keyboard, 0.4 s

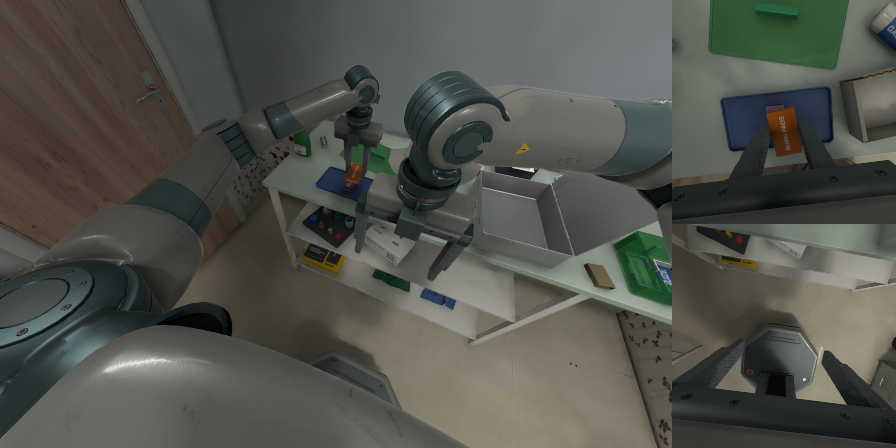R 110 367 210, 0 100 0, 91 0 -41, 128. L 67 470 608, 4 99 10, 91 1 -42, 45. Base. Camera 1267, 0 78 62, 100 0 0

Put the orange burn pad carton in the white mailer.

L> d77 r22 s46 i4 q3 l2 x4
